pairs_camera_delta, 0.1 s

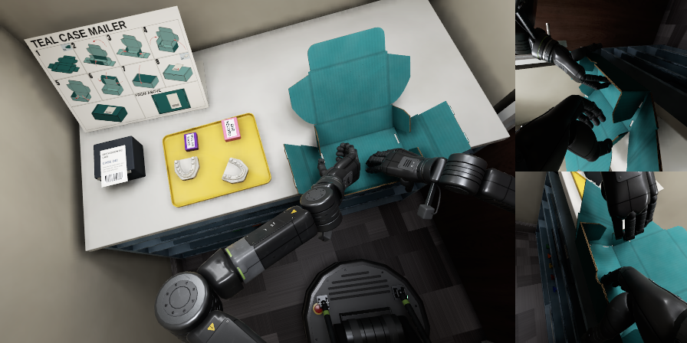R 361 18 832, 17 27 95, -82 -50 29, 96, tips 15 -12 123, 21 103 125, 5 105 125, -13 107 122, -27 101 104. L 192 -30 788, -20 -49 85, -97 20 -11, 33, tips 15 -23 124, 21 -71 125, 4 -71 125, -12 -71 122, -28 -73 109. Base. Camera 1704, -10 -32 -94

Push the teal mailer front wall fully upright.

R: position x=+7 y=-3 z=+10 rotation rx=-2.4 ry=-1.3 rz=-8.5 thumb thumb_x=-1 thumb_y=+1 thumb_z=+0 index index_x=+0 index_y=+3 index_z=-1 middle middle_x=+1 middle_y=+4 middle_z=+1 ring ring_x=+0 ring_y=-1 ring_z=+0 little little_x=-1 little_y=+3 little_z=-2 | L: position x=+0 y=-3 z=+5 rotation rx=+0.5 ry=+0.2 rz=+0.4 grip=-1 thumb thumb_x=+0 thumb_y=+0 thumb_z=+0 index index_x=+0 index_y=+0 index_z=+0 middle middle_x=+0 middle_y=+0 middle_z=+0 ring ring_x=+0 ring_y=+0 ring_z=+0 little little_x=+0 little_y=-1 little_z=+0 | base forward=+0 left=+0 turn_left=+0.0
